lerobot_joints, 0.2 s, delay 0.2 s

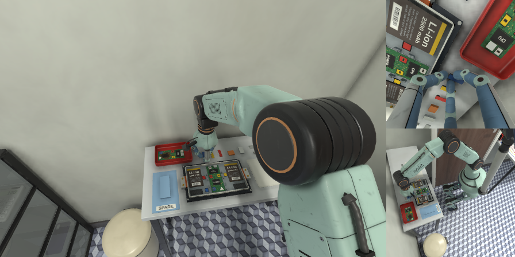R joints -21 33 80 -5 57 12, 520 207 815, -1 0 -100, 98 21 -1, 13, tips 0 -15 147, 13 7 146, -13 7 147. Torso joints 134. Base. Camera 69 217 1390, 73 6 -68, 8 -100 0
{"j1.pos": -21.4, "j2.pos": 32.7, "j3.pos": 79.6, "j4.pos": -5.1, "j5.pos": 57.4, "j6.pos": 11.6, "grip.pos": 9, "thumb_x.pos": 0.0, "thumb_y.pos": -14.6, "thumb_z.pos": 146.6, "index_x.pos": 12.9, "index_y.pos": 7.2, "index_z.pos": 146.3, "middle_x.pos": -12.7, "middle_y.pos": 7.2, "middle_z.pos": 146.8, "t1.pos": 134.3, "forward.pos": 0.0, "left.pos": 0.0, "turn_left.pos": 0.0}

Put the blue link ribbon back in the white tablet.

{"j1.pos": -21.5, "j2.pos": 32.7, "j3.pos": 79.6, "j4.pos": -5.1, "j5.pos": 57.4, "j6.pos": 11.6, "grip.pos": 0, "thumb_x.pos": 0.0, "thumb_y.pos": -6.0, "thumb_z.pos": 146.7, "index_x.pos": 8.9, "index_y.pos": 5.2, "index_z.pos": 146.3, "middle_x.pos": -7.7, "middle_y.pos": 4.2, "middle_z.pos": 146.8, "t1.pos": 134.3, "forward.pos": -0.1, "left.pos": -0.2, "turn_left.pos": 0.0}
